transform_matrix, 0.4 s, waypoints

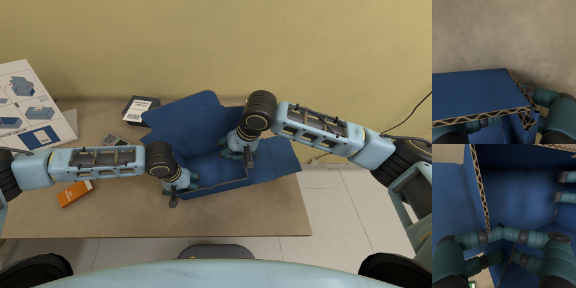R 419 -59 100, 8 16 -98, -8 98 16, 0, tips 19 -6 107, 19 5 106, -19 10 112, -19 -9 107. L 342 105 -2, 1 -15 -99, -8 99 -15, 4, tips 19 12 108, 19 -8 103, -19 -7 102, -19 13 109. Base. Head 0 56. Camera 124 0 600, 56 0 -83, 0 -100 0
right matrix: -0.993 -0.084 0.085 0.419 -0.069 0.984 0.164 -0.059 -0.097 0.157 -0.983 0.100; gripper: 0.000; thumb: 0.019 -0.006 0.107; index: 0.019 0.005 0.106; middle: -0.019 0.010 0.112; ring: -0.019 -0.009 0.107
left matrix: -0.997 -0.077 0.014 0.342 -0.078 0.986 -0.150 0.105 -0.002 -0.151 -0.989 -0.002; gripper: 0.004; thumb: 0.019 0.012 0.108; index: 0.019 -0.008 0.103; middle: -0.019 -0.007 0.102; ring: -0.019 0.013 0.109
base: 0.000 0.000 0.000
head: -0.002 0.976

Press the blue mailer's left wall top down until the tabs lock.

right matrix: -0.992 -0.084 0.089 0.419 -0.024 0.846 0.533 0.059 -0.120 0.527 -0.841 0.103; thumb: 0.019 0.000 0.103; index: 0.019 -0.004 0.100; middle: -0.019 -0.006 0.098; ring: -0.019 0.005 0.099
left matrix: -0.997 -0.077 0.013 0.343 -0.078 0.986 -0.150 0.103 -0.001 -0.151 -0.989 -0.002; gripper: 0.000; thumb: 0.019 0.008 0.104; index: 0.019 -0.006 0.103; middle: -0.019 -0.005 0.103; ring: -0.019 0.004 0.101
